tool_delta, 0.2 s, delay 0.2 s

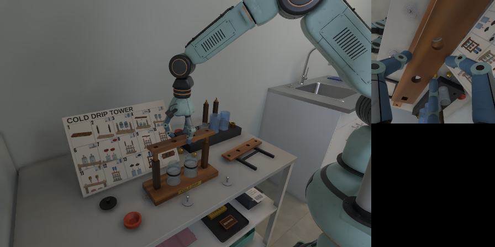R -8 354 660, -1 100 0, -58 0 81, 59, tips 0 -48 147, 26 17 146, -29 18 145. Base. Camera 568, 1 42 91, 100 -3 0

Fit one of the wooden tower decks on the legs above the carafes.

R499499502500500500485t500518497i498487497m501489498 B500500500
